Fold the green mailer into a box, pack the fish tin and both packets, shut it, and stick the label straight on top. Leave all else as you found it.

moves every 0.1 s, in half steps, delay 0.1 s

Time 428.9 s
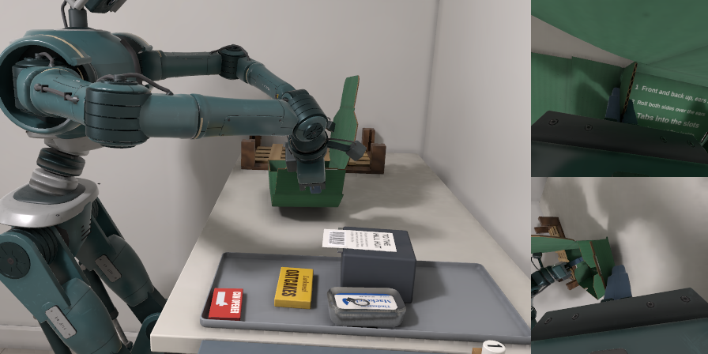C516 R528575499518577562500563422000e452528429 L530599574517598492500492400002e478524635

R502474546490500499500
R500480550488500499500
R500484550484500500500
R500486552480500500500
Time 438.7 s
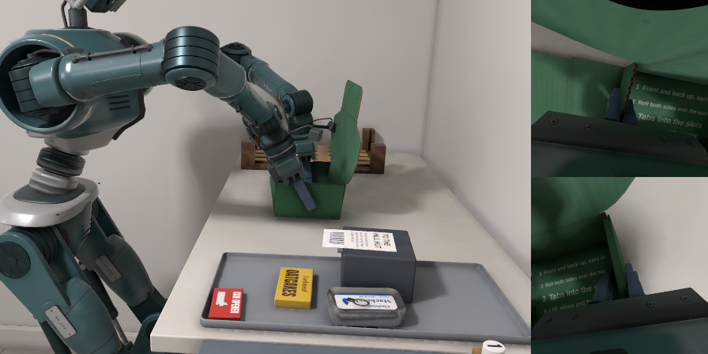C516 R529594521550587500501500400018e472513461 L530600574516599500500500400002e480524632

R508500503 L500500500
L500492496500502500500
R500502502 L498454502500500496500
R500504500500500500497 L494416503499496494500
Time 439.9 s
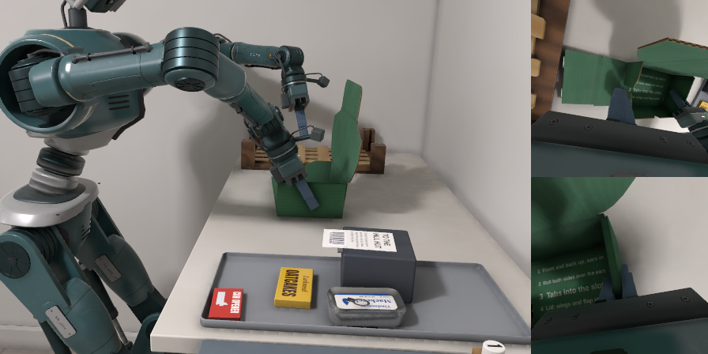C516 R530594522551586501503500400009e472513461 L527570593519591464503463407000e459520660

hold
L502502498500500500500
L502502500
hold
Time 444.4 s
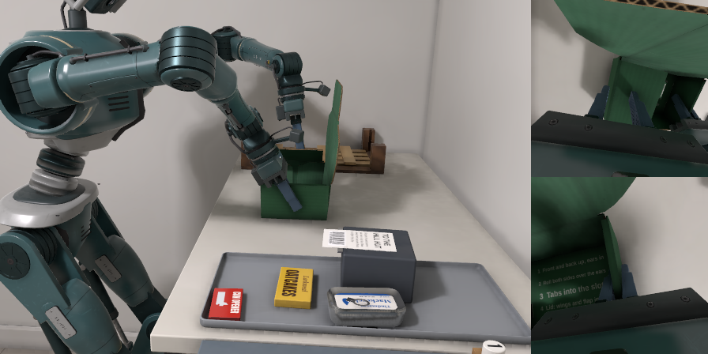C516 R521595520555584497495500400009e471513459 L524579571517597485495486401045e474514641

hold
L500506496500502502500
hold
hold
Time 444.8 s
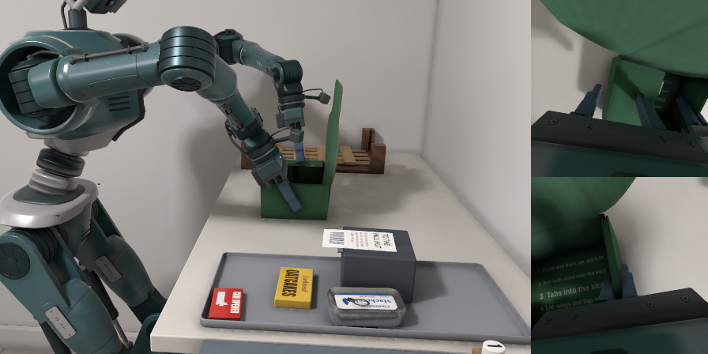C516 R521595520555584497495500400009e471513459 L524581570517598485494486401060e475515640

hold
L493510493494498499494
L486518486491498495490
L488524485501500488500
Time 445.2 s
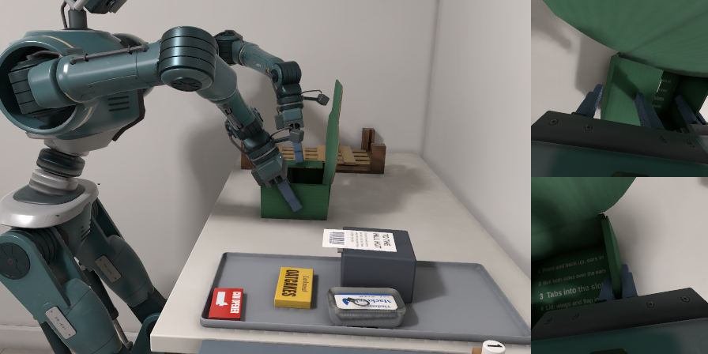C516 R521595520555584497495500400009e471513459 L522582569519597482495483402050e474516641

L495526491514500482500
L501530496521498477500e515486472
L504536498519498473494e515492472
L506538499513498472500
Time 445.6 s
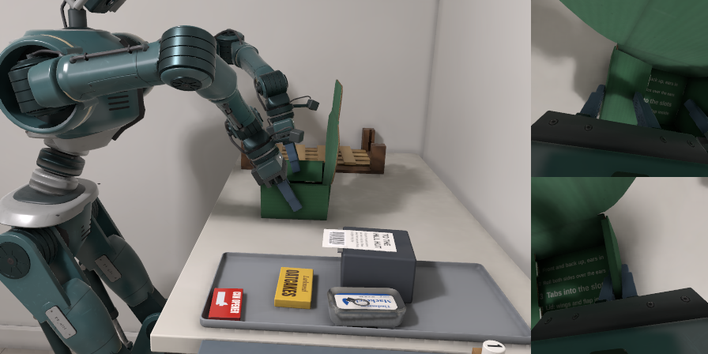C516 R521595520555584497494500400009e471512459 L522588568535594495494496400046e476514637

R500514500500498500500 L506540497507500475500
L506542497502500482500
L506540497498500486495
L504528501
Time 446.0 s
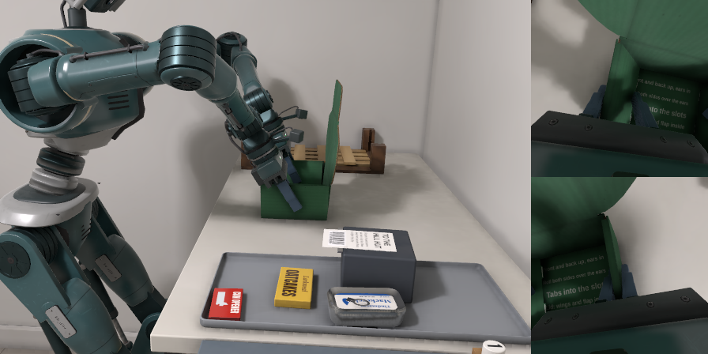C516 R521595520555584497494500400009e471512459 L523595569550586498495501400041e477518636

L502516502498502498482
L503508508
L501504510498502502490
L501502512498500502490
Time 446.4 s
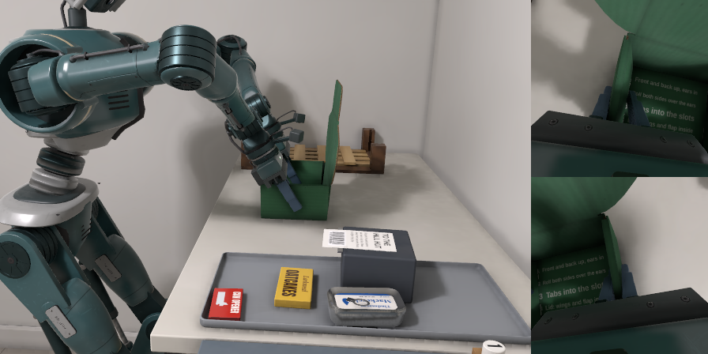C516 R521595520555584497494500400009e471512459 L523596570550586497494500400027e476519638

L502502516500500502490
L504502514502500502490
L503504510504500500490
L505504505504500500490
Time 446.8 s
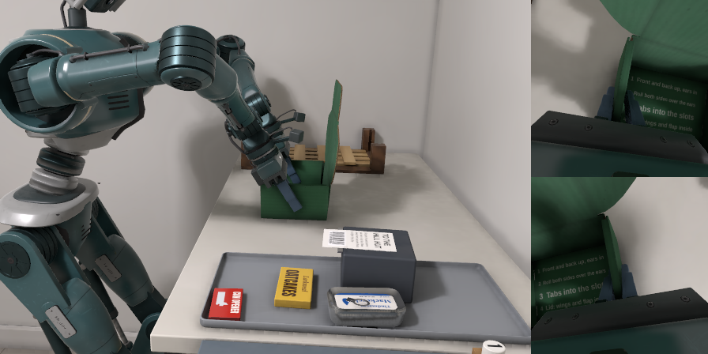C516 R521595520555584497495500400009e471512459 L523595572550586495494498400016e475519640

hold
hold
L504504501502500502496
hold
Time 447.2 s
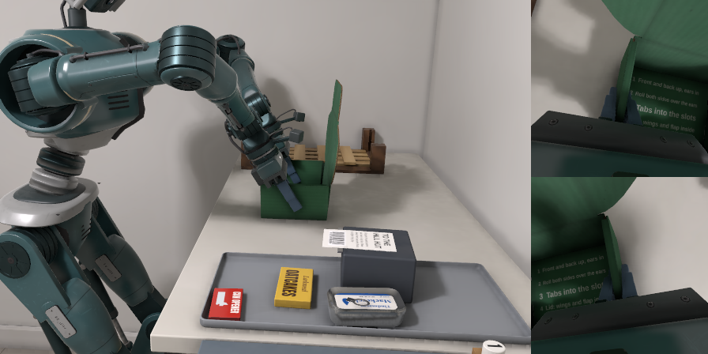C516 R521595520555584497495500400009e471512459 L523595573550586497494499400010e475518640

hold
hold
hold
L504526498
L504546498
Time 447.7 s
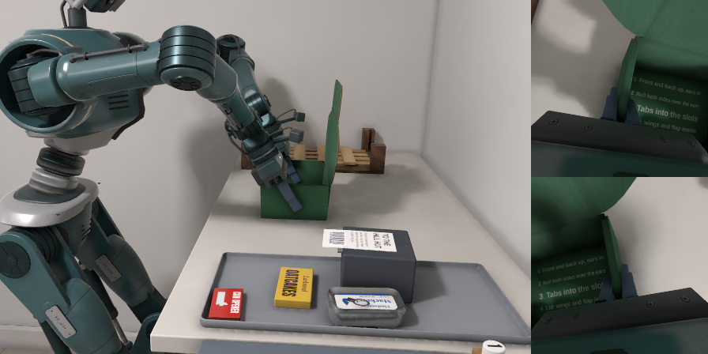C516 R521595520555584497495500400009e471512459 L523596573550586498495500400009e475519639

L502544498
hold
hold
L502536500500502500512
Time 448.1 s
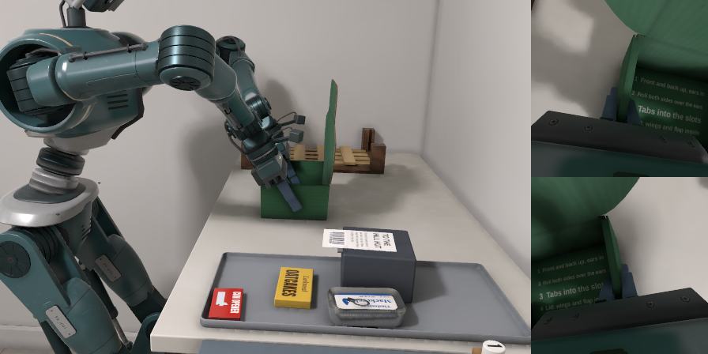C516 R521595520555584497495500400009e471513459 L523597573550587498495500400010e476520639

L502540502510502499500
L503542506520500498500
L504540503518500496500
L504536500507500495500
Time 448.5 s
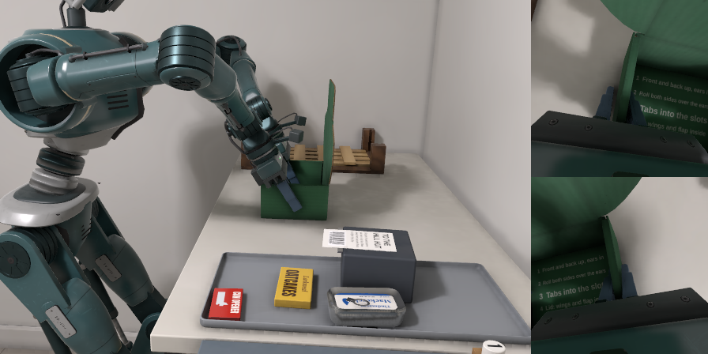C516 R521595520555584497495500400009e471513459 L523598574548587504493508401022e477519636

L505524495497498494500
L505508495493496495500
L505492495491496493503e494496513
L506480497489498493500e491488511
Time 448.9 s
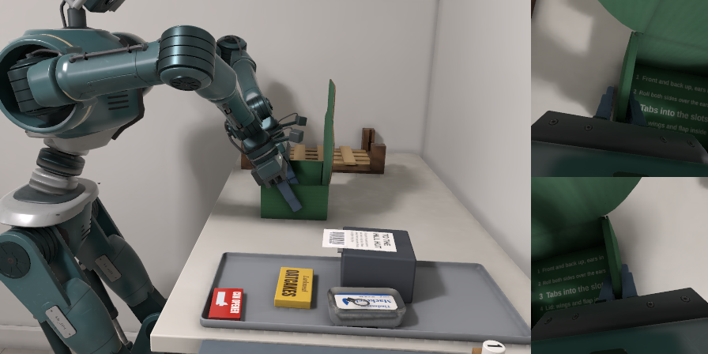C516 R521595520555584497495500400009e471512459 L523598573548588500493504400022e476519638

L506480499493498495500e493488509
Le498498502
hold
hold
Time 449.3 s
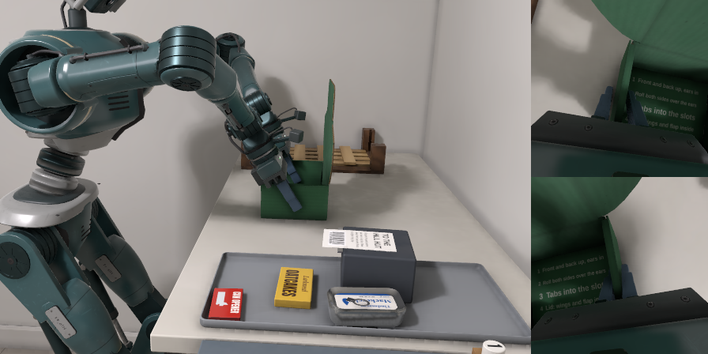C516 R521595520555584497495500400009e471512459 L523594572550587497494500400025e475517640

hold
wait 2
R502528500501500506500 L502504500500500500484
R504540500501500512500 L502506500
R506542499501500512500
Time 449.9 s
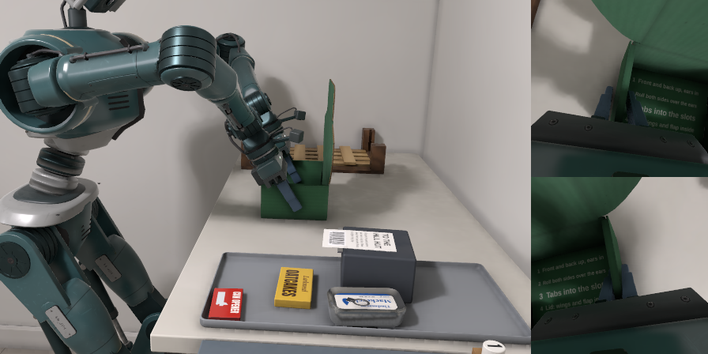C516 R521595520554584497494500400010e471513459 L523594573550586497494500400018e475518639

R506538499501500508506
hold
R504532498500500502512
R505536495490500501500
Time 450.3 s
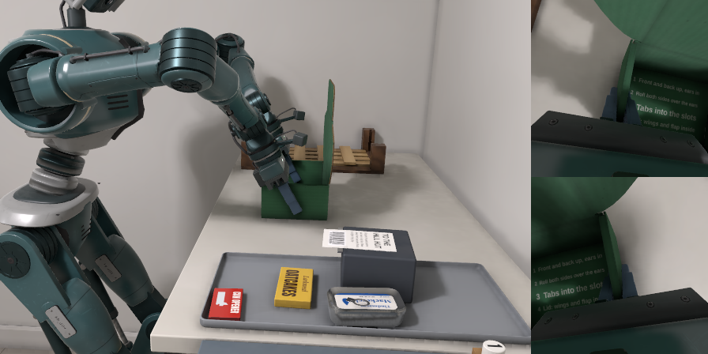C516 R521597520550587497495500400014e471514459 L523595573550586498494500400010e475518640

R505538491480500500500
R507538493482500498500
hold
R508536499496502497500
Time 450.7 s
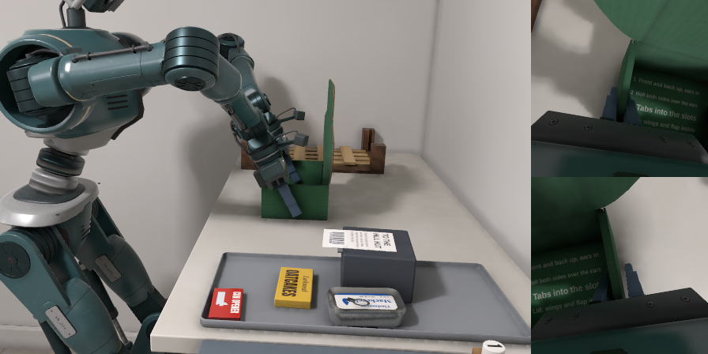C516 R521597519548587490495491401021e472513463 L523595573550586498495501400010e475518639

hold
R508536499
hold
R508534499497502494503 L504504498498502502514
R508520501501502496500
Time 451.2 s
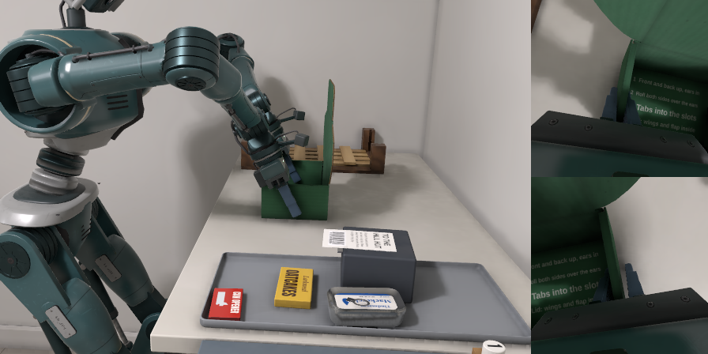C516 R521598519548587490496491400021e472513462 L523595573550586498494501400010e475518640

R508506501505504495500
R510490501509504493500 L504500500500500500500
R506478501511502493500
R502480502
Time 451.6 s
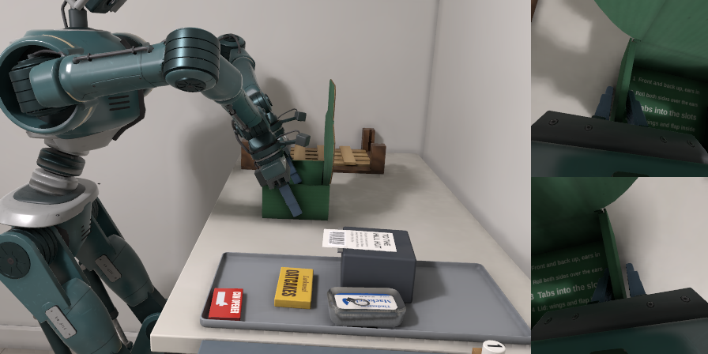C516 R522595520549587497494499400024e471513459 L524595573550587497494500400024e475518640

hold
R502498500
hold
L498494500500500502500
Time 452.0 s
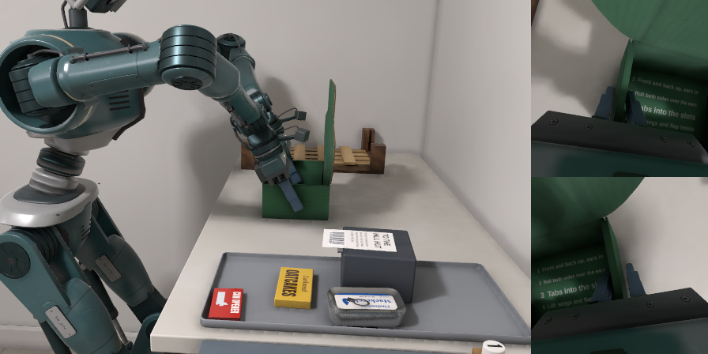C516 R522594520550587497494500400024e471512459 L523595573550587497494500400024e475517640

L496464502501500510500
R500496500500500502500 L493430507500500520532
R496470502501500508500 L494420513499496524500
R492442503502502516500 L494428519495492527500
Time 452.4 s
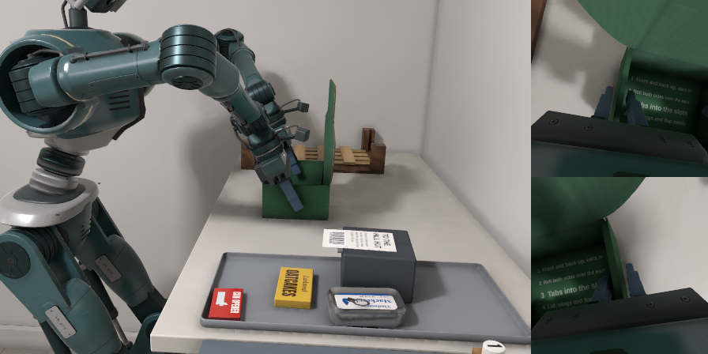C516 R522593520549587497494500400024e470510458 L522585574541591497494500400034e473511641

R488430501503504522500 L498448532488482530500
R487434496503508524540e487464496 L502464546480472533500
R490452481505520522540 L504474552476468533500
R492472465506534519537 L505478554476466531500
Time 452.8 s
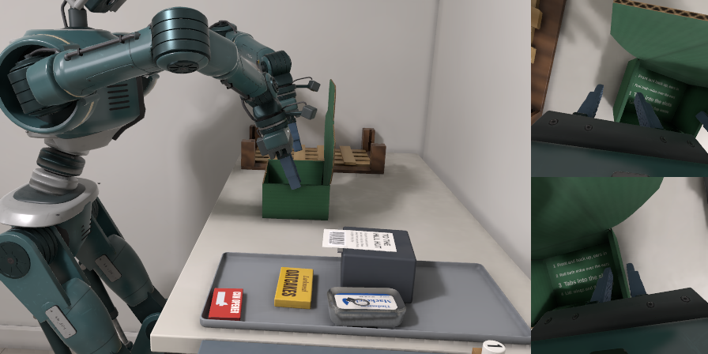C516 R519578520535594497489501401035e467503456 L522574581520597491511489401056e468510648

R490490451508542519500 L506480550478462531500
R489494447510546517500 L511480543477462529500
R491498445510548517500 L517484536477462525500
R493498444508548517500 L520486532477458523500
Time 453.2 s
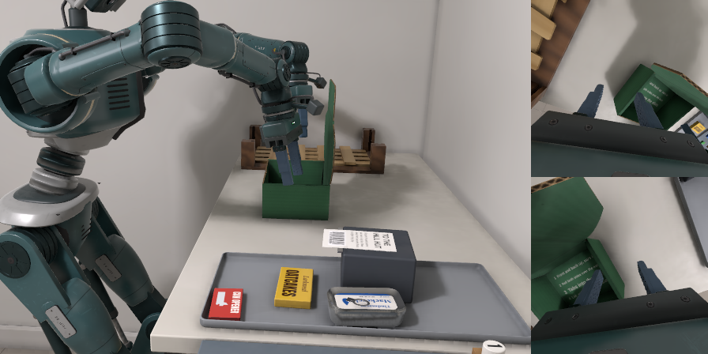C516 R517576509520598495458504409067e464504450 L524569591503597476541477411056e465513653

R491498443508546515500 L521488526477458523500
R492498438508546515500 L525486523476456521500e495508507
R492498433508546513500e476502467 L527488519476456519500e495506507
R493498428505546511500e473500465 L528490517476456517500
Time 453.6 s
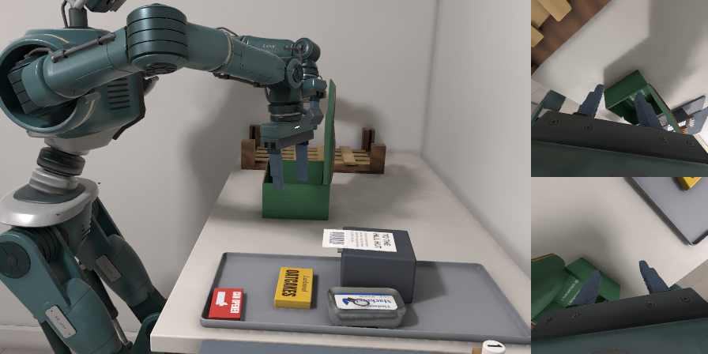C516 R515575496507600497429503429067e460505443 L529566597498591460570473434056e464515654

R496496420505546509500e469504460 L528490515478456517500
R497498412505544507500e467508458 L530490512478456517500
R498500400503544506500e460506457 L530490512478454517500
R500500389500544502500 L530490512476454517500
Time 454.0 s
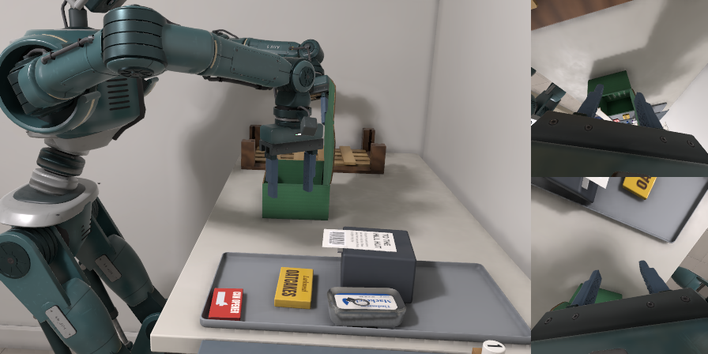C516 R514575478500600500410500457067e452506434 L535564600502583444591475466056e463517655

R502498385500544500500 L530490512476454517500
R502498385500542500500 L530490512478456517500
R502500383498542500500 L530490512478456517500
R502502389498542500500 L530492512478456517500
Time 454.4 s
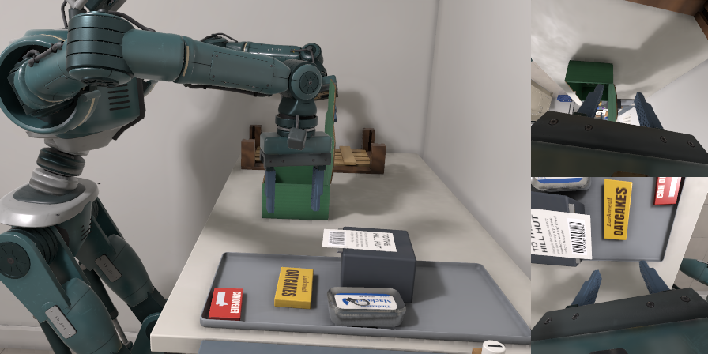C516 R515574453500600501401500489067e443509425 L541561602513573433599485502056e462520657

R501516413498532500500 L530490512478454517500
R501528441500522500500 L528490511480458515500
R500522470e496504497 L517494508485474510500
L506500503
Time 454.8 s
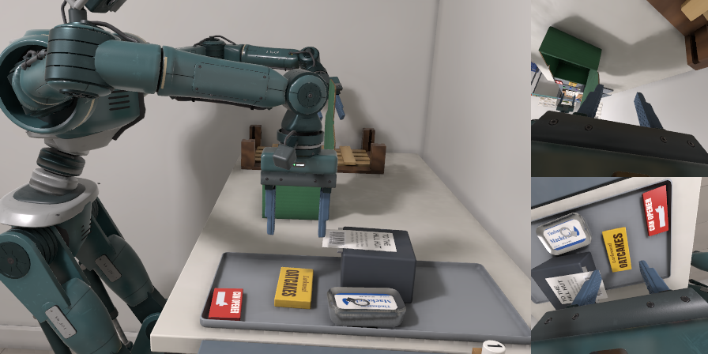C516 R515578436500600501401500511067e441512423 L547559605527565429594499534056e460521659

hold
hold
hold
hold
L500498500
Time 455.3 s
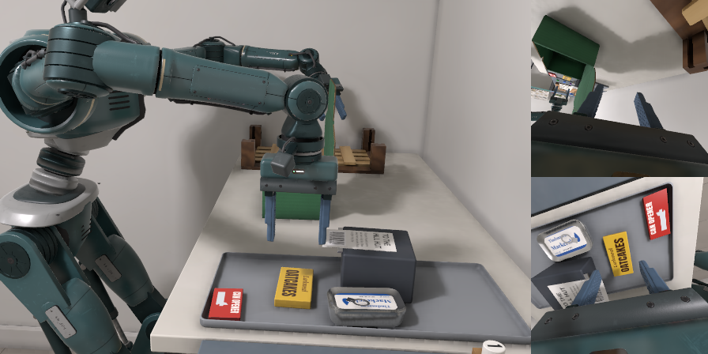C516 R515578435500600500401500511067e441512423 L548559605527564428593500536056e460521659

L498498500
hold
L500500500
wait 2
R500522496500502500497
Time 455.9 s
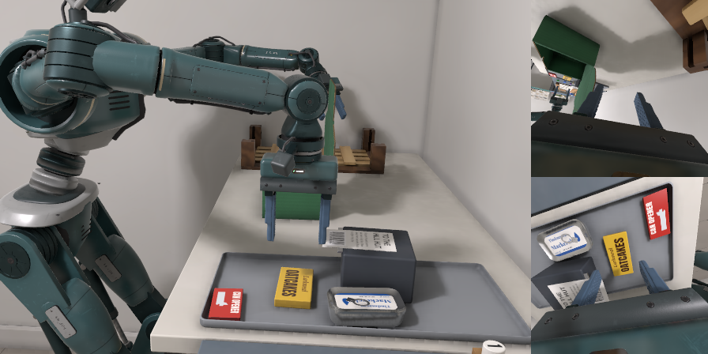C516 R515578436500600500401500511067e441512423 L548559605527564428593500535056e460521659

R501546494500502500496
R499558494
R500556498
R500552500
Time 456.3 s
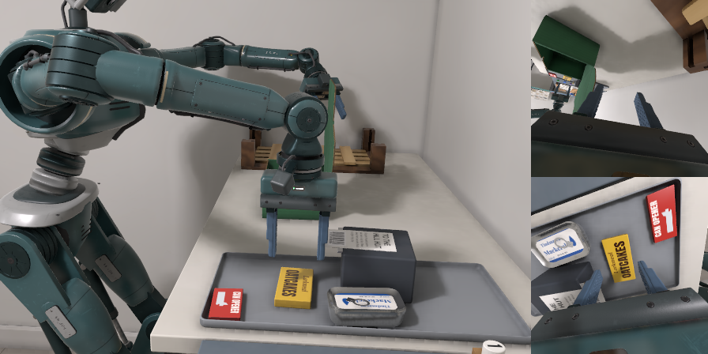C516 R515589435500600500401500512063e442516423 L548559605527564428594500535056e460521659

R500548500
R500542500
R500534500500500500497
R500520502500500500496
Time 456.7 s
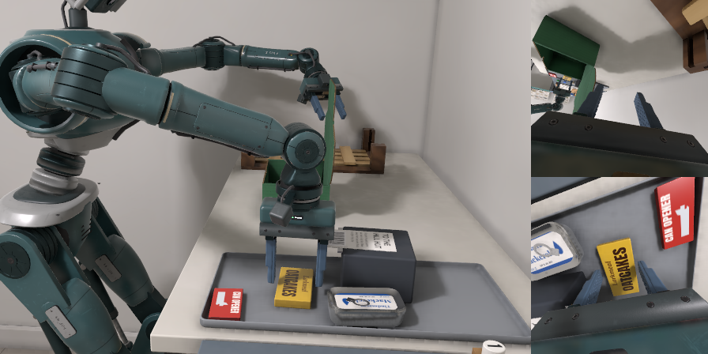C516 R515597435500600500401500512063e444519424 L548559605527564428594500535056e460521659

hold
R500500500500500500497
hold
R500500500500500500497
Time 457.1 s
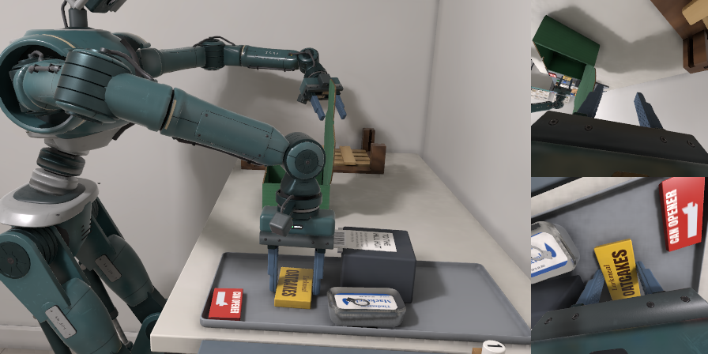C516 R515599435500600500401500512056e444520424 L548559605527564428594500535056e460521659

hold
hold
R500498500
R500496500
R500488500
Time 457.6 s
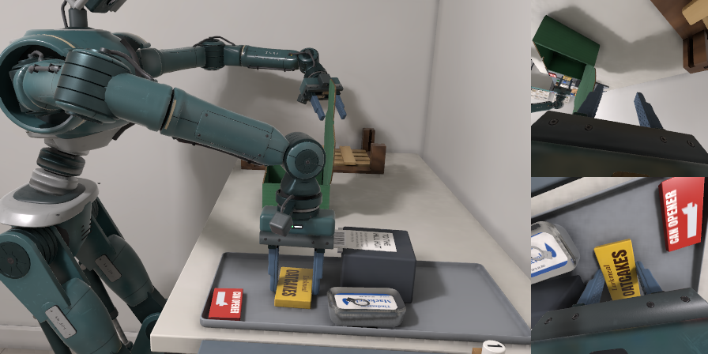C516 R515599435500600500401500512054e444520424 L548559605527564428594500535056e460521659

R500458500
R502426502e490464499
R501414506500498500500e488462499
R500420514500494500500
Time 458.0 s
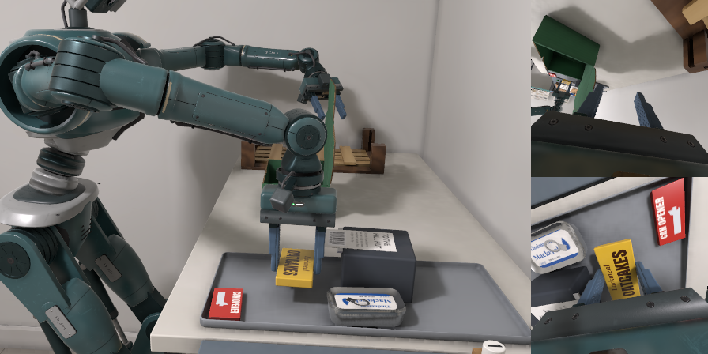C516 R515586435500600500401500511054e442514423 L548559605527564428594500535056e460521659

R500436534500486500500
R501450558500478500500
R498472585500470500500
R499486607500462500500 L500500500
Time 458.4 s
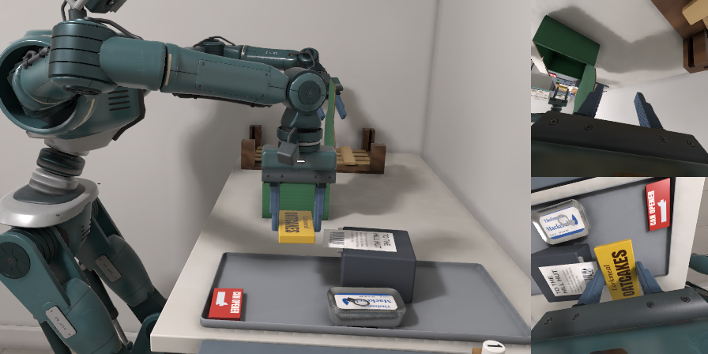C516 R515575447501600500400501496054e443510425 L548559605527564428594500535056e460521659

R500494615500456500500e536482532
R500496617500456500500e541480539
R499496619500456500500
R500496615500458500500
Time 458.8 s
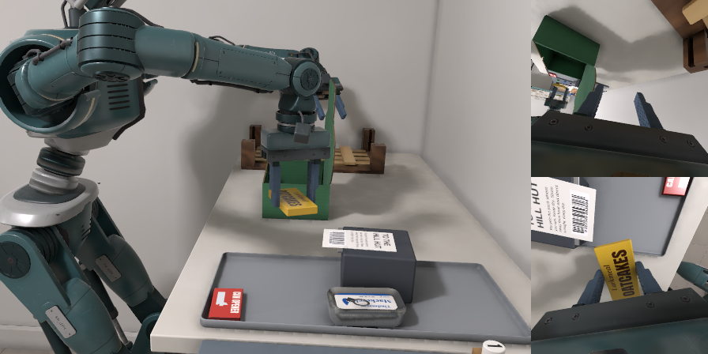C516 R515574473500600499407500464054e452506433 L548559605527564428594500535056e460521659

R502496613502458500500
R503498608502458500500
R505500606500460500500e546494565
R507500604500462500500e545494569
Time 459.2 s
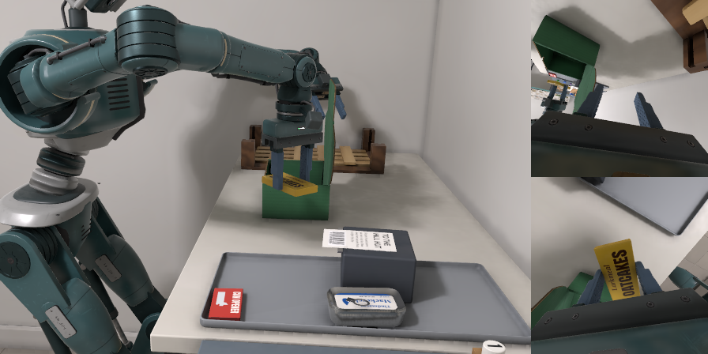C516 R515573497500600500423500437054e462505445 L548559605527564428593500535056e460521659

R511500601502462500500e541500569
R510502599502460500500
R510504599500462500500
R510502599500462500500
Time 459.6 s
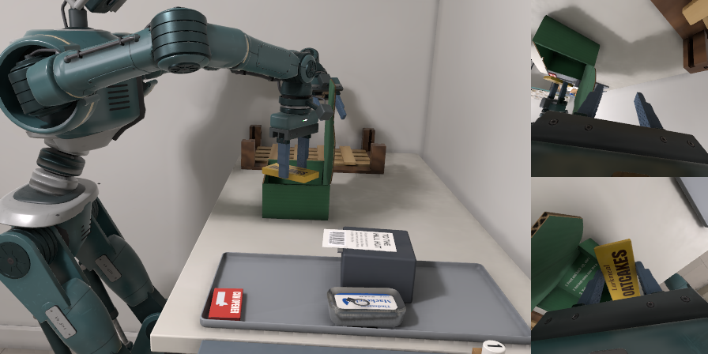C516 R518574519500600500444500417054e470506461 L548559605527564428593500535056e460521659

R510502597502462500500
R512502599502462500500
R512504599500462498500
R510504599500462498500
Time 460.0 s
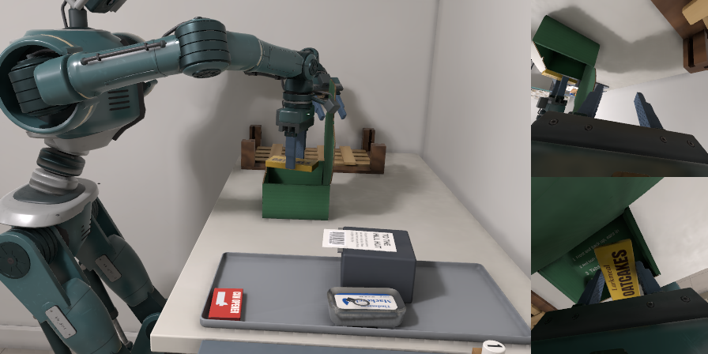C516 R520575540500600500470500405054e475510480 L548559605527564428593500535056e460521659

R510504597500462498500
R511502591502466500500
R507502560502478500500
R502500520
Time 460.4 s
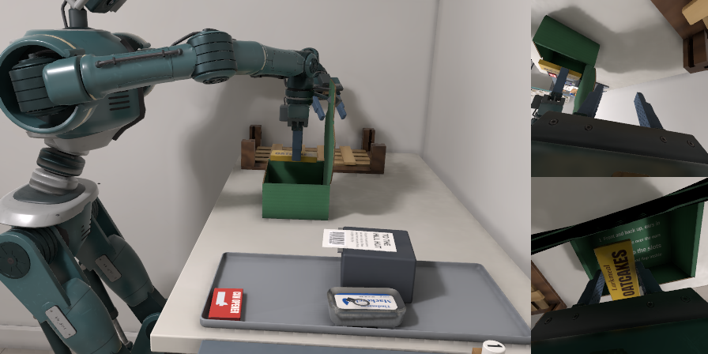C516 R521575559499600500493500400054e476515498 L548559605527564428593500535056e460521659

hold
hold
R500528500e502506504
R500558500
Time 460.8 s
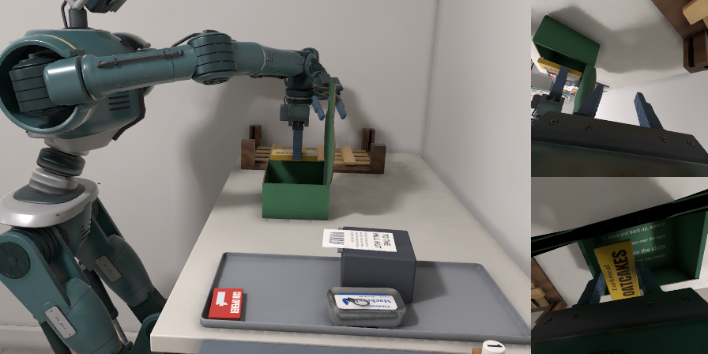C516 R522577559500600500493500400054e476515498 L548559605527564428594500535056e460521659

R500572500
R500570500
R500566500
R500558498
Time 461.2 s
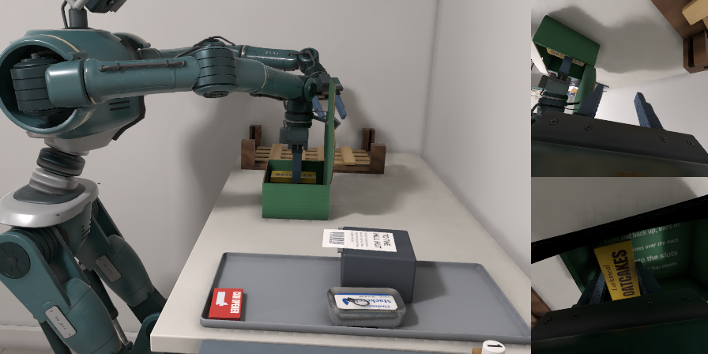C516 R522592559500600500494500400054e477523499 L548559605527564428594500535056e460521659

R500546498
R500532500500500500508
R500516500
hold
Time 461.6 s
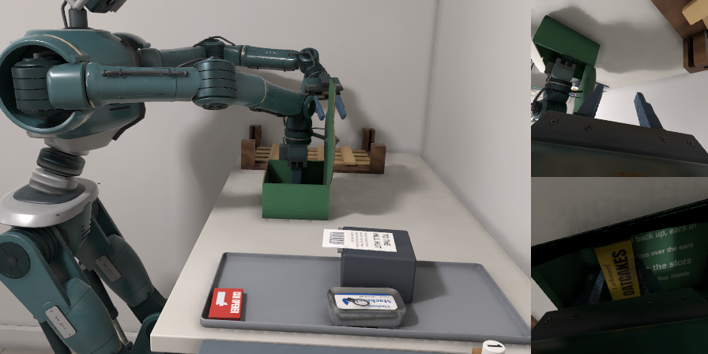C516 R522600558500600500494500400062e477527500 L548559605527564428594500535056e460521659

hold
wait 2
R500460500
R500418500
R500400500
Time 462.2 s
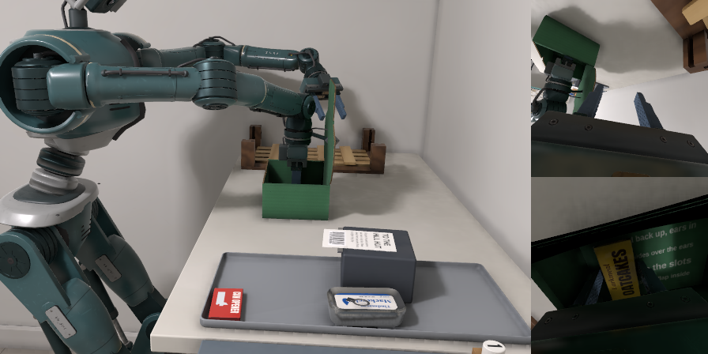C516 R522594558500600500494500400062e477522499 L548559605527564428594500535056e460521659

R500408496500500500460
R496430470500502498460
R492452436500506498460
R490474406500508498460
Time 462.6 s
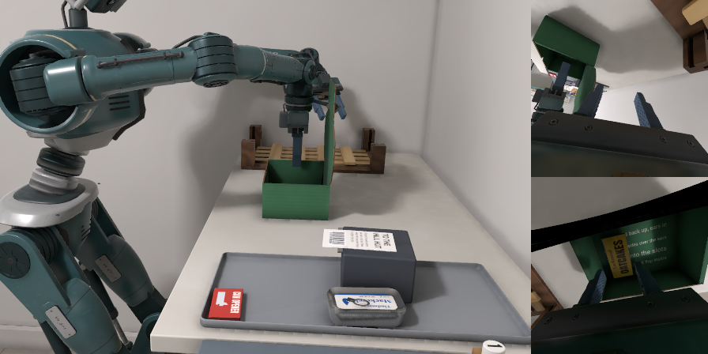C516 R521577554501600500492500400044e476513490 L548559605527564428594500535056e460521659

R488488387500510496460e488468391
R487498381498512496500e478472388
R487498379498512496500e470480391
R487498379500510496500e465488396
